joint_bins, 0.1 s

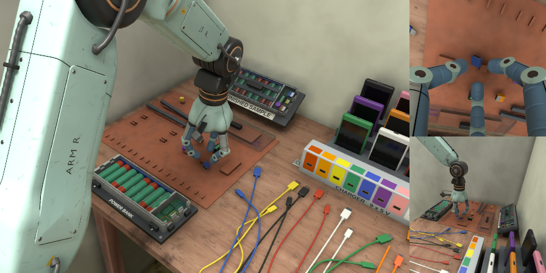R joints 36 20 102 12 49 -76, 388 -270 48, 3 4 -100, 84 55 4, 29, tips 0 -22 147, 20 11 147, -20 11 147. Torso joints 150. Camera -254 -161 608, 78 -12 -62, -13 -99 4

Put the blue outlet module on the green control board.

129 128 128 130 128 88 52 128 128 128 128 128 128 128 128 128 128
